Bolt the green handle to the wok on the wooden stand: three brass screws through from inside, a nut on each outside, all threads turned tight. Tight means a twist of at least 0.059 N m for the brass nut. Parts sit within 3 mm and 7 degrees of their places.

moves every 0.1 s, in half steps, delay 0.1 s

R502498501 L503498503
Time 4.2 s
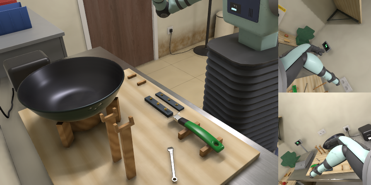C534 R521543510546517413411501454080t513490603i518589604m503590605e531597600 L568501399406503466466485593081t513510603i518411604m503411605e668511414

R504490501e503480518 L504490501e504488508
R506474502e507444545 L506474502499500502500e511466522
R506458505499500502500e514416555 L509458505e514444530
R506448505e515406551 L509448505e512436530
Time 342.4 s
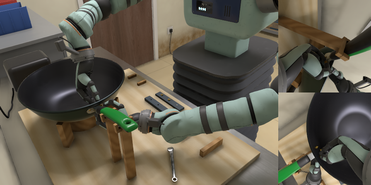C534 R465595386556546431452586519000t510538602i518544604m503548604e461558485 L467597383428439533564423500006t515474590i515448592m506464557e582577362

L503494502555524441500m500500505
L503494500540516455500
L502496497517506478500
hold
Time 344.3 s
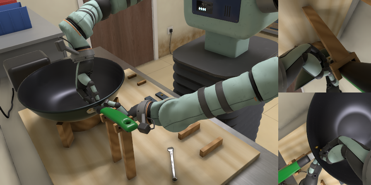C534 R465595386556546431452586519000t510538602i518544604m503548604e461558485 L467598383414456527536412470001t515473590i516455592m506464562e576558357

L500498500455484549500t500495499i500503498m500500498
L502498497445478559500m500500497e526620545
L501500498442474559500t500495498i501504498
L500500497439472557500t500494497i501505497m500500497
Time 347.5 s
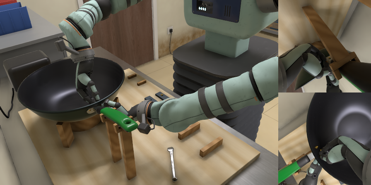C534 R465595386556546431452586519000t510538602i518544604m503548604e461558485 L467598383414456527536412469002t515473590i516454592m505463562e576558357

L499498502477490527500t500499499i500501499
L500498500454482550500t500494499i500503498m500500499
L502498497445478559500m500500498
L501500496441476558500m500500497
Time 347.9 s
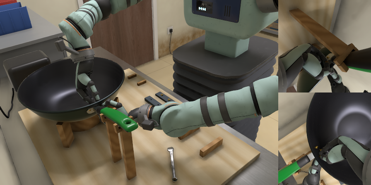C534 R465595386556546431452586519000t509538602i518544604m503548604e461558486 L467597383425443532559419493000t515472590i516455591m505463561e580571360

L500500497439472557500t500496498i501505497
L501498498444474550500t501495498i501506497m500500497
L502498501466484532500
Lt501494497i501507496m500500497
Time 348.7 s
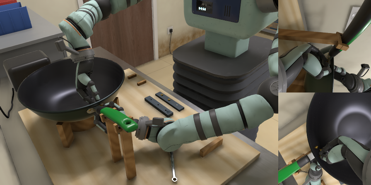C534 R465595386556546431452586519000t509538602i518544604m503548604e461558485 L467598383443434548582456536000t515471591i518455592m505463555e579589372

Lt500495498m500499498
L503494500i499506496
Lt501497499i500503499
L504494501t501500500i502500500m500501501
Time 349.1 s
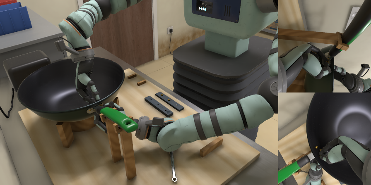C534 R465594386556546431452586519000t509538602i518544604m503548604e461558485 L467598383443434548582456536000t514471590i517455592m505462553e579589372

Lt501501500i502499500
Lt500502500i501498500
L503494500517506488500t500504500i501498500
L506494499542518464500t500504500i500495500m500500501
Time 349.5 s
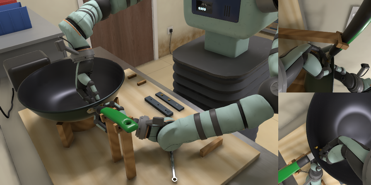C534 R465595386556546431452586518000t509537602i518544604m503548604e461558485 L467597384442433547582454535001t515472590i518454592m505463554e579589372

L506494499558526451500i500494501
L504496501560526445500t500501500i500495500
L503496502558524441500t500499500i499497500m500500503
L503494502556522440500i498499500m500500505
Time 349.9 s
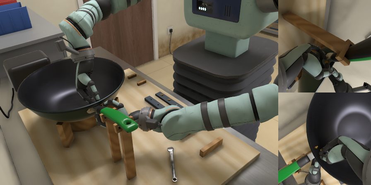C534 R465594386556546431452586519000t510538602i518544604m503548604e461558485 L467597383425442532560420494007t515475590i518448592m505463555e581577363

L504496498540516455500m500500505
L504496498516508479500i498500500m500500504
hold
Li499500499m500500502
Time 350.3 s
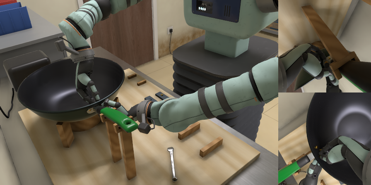C534 R465595386556546431452586518000t509538602i518544604m503548604e461558485 L467597383414456527536412470006t515474590i516447592m505463561e577558357

L503496500500500500500i499501500
Lt500496500i500505500
L502498501
L502500501i500505500
Lt499502500i500505500
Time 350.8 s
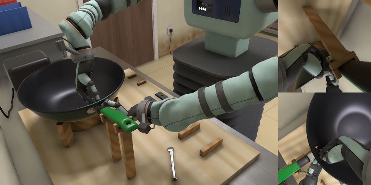C534 R465595386556546431452586519000t509538602i518544604m503548604e461558485 L467597383414456527536412470002t515472590i515451592m505464562e576558357

Lt500502500i501505500
Lt500500499i500502499
L502498501485494516500t500497498i500502498m500500499
L500498500463486542500t500495498i500502498m500500498
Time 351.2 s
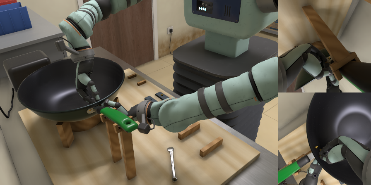C534 R465595386556546431452586519000t509538602i518544604m503548604e461558485 L467598383414456527536412470001t515473591i516455592m505464562e576558357

L501498498447480555500t500494498m500500497
L502500497442476559500i500503498
L500500497441474558500t500494498i501505498m500500497
L500498497439472557500i501506497
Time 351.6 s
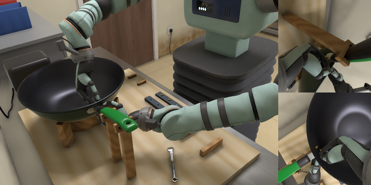C534 R465595386556546431452586519000t509538602i518544604m503548604e461558486 L467597383430438536568427506000t515471590i516455591m505463560e581579364

L501498498454478540500t501493497m500500497
L502498501479490517500i501507497
Lt501492496i502508496m500500497
L504496501t501491496
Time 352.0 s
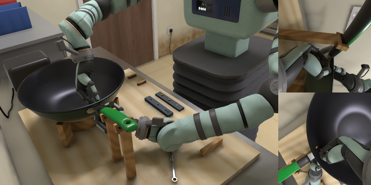C534 R465595386556546431452586519000t509538602i518544604m503548604e461558485 L467597383443434548582455536000t515471590i516455591m505463557e578588372

Lt501490496i501509495
Lt501491496i498509494m500499499
Lt500496498i497505496
Lt502500500i502500500m500500501
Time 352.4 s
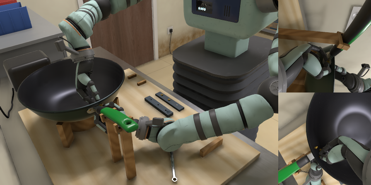C534 R465595386556546431452586518000t509537602i518544604m503548604e461558485 L467598383443434548582455536000t514470590i518455592m505463554e579589372

L503494502t502501499i504499500
Lt502502500i503498501
L504494498519508485500t500503500i501497500e509492489
L506492499545518464500t500505500i501494500m500500501
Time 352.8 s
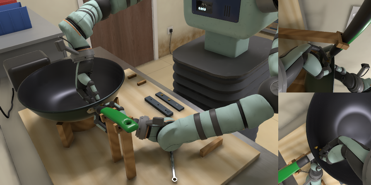C534 R465594386556546431452586518000t509537603i518544604m503548604e461558485 L467598384443434548582455536000t515471590i520454592m505463555e579589372

L506492499558524451500t500502500i499492500m500500502
L504496501560526445500i499493500
L504496501558524441500i497497500m500500504
L503496502556524440500t499499500i497500500m500500504
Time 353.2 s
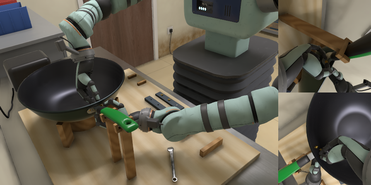C534 R465594386556546431452586519000t510538602i518544604m503548604e461558485 L467597383428439533564423499007t515474590i519447592m505463557e582578363

L504496498540516455500i497502500m500500504
hold
Li499501500
Li499500500m500500501
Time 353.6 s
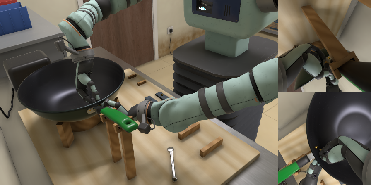C534 R465595386556546431452586518000t509538602i518544604m503548604e461558485 L467597383415455527536412469006t514474590i516447592m505463561e577559357

hold
hold
L502500501t500497500i500504500
Lt500496500i500505500
Li500505500
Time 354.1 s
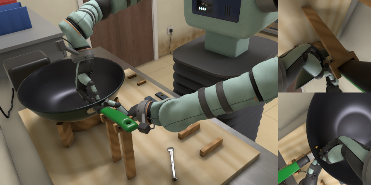C534 R465595386556546431452586519000t510538602i518544604m503548604e461558485 L467597383415456527536412470004t514472590i515449592m505463562e576559357

L503498500501500498500t500502500i501505500
Lt500502500i501505500
L502498501496498505500i501505500
L500498503477492527500t500497499i500501499
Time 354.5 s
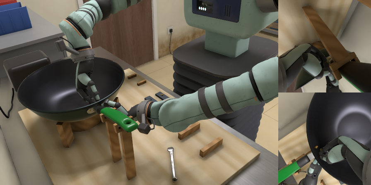C534 R465595386556546431452586519000t510538602i518544604m503548604e461558485 L467598383414456527536412470002t514473591i516455592m505463562e577559357

L500498500454484550500t500494498i500503498m500500499
L501498498443478557500t500494498i500502498m500500497
L501500498441474558500i500504498
L500500497441472558500t500494498i501505497m500500497
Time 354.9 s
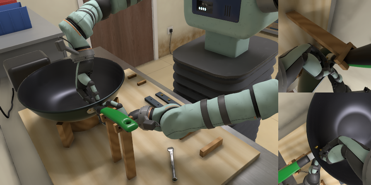C534 R465595386556546431452586519000t509538602i518544604m503548604e461558486 L467597383427441534563422499000t515472590i516455592m505463561e581576362

L501498498443474552500i501506497m500500497
L503498500464482530500t500493497
L502498501489494511500t501493497i502507496m500500498
hold
